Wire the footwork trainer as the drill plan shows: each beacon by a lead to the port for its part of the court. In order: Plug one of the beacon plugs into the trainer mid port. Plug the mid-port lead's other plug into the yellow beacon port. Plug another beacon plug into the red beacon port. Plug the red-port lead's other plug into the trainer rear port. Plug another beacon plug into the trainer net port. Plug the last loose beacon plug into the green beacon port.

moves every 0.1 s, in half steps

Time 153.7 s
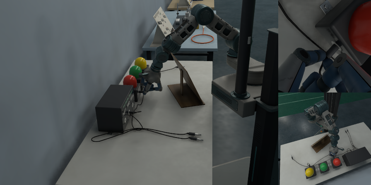C526 R500699652462590520514485598000t500490659i476500599m500508653r479500625e578592644

Rt500491499m500508502
Rt500491499m500510503
R504502501500500500500t500491499m500509503
Rt500491498m500503502
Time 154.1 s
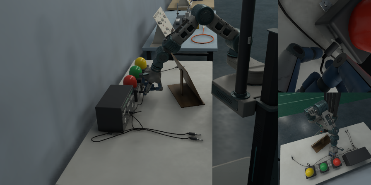C526 R501699653462590520514484598016t500481658i476500599m500515655r479500625e578592644

Rt500491498m500498501
Rt500488499m500495501
Rt500485501m500496501
Rt500487501
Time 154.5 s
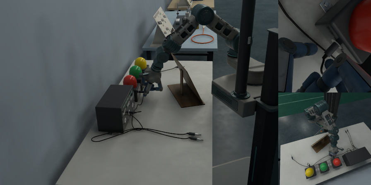C526 R500699652462590520514484598027t500467657i476500599m500512657r479500625e578592644

hold
Rt500497500
hold
hold
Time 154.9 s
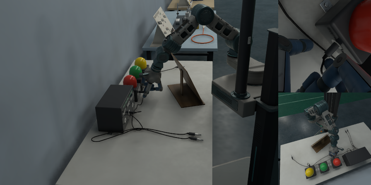C526 R500699652462590520514484598034t500459657i476500599m500512657r479500625e578592644

R518486503503492497500
R534472508508484493500
R537466526517470486500
R531472545523458478500
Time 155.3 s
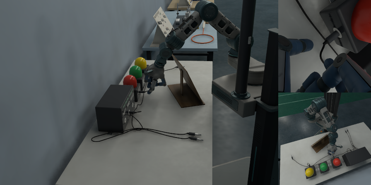C526 R507694656464591522497476597034t500459657i476500599m500511657r479500625e582588645

R523474554524452476500
R520472557524450476500
R515470556521450475500
R511468555521450473500
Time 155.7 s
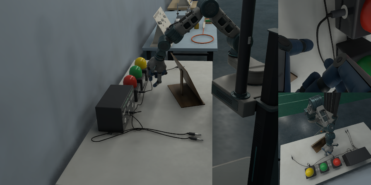C526 R511688668473593525457465583034t500459657i476500599m500511657r479500625e585584650

R506464553521448473500
R503462551521448473500
R501462552519450473500
R501462552516450472500
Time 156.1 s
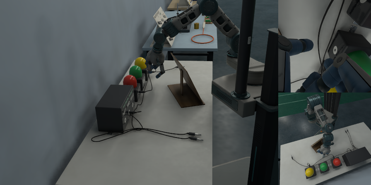C526 R512680679481594529424467555034t500459657i476500599m500512657r479500625e585582653

R501462550516448470500
R501464550516448470500
R503466549513450469500
R508468552513450469500
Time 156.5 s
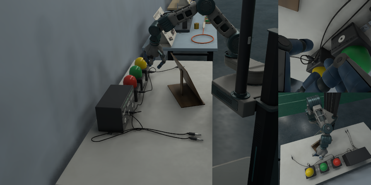C526 R513672690490594533404483520034t500459657i476500599m500511657r479500625e583582655

R513474555511448467500
R515480556511448467500
R520488559509450468500
R524494556507454469500
